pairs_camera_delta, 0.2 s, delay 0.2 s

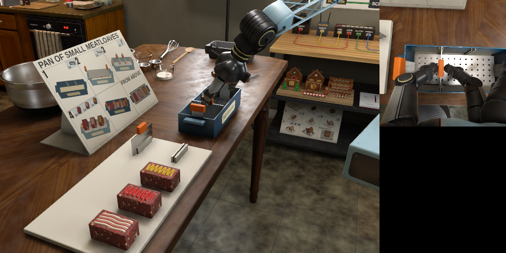R 65 -97 1193, -47 66 58, 42 -42 81, 12, tips 0 -23 177, 30 126 155, 0 13 177, -30 126 155. Camera 562, 0 -89 -46

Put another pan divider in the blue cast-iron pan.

position x=-1 y=-26 z=-14 rotation rx=+0.0 ry=+3.0 rz=+1.1 grip=+22 thumb thumb_x=+0 thumb_y=-9 thumb_z=-1 index index_x=+0 index_y=-1 index_z=+1 middle middle_x=+0 middle_y=+15 middle_z=+1 ring ring_x=+0 ring_y=-1 ring_z=+1
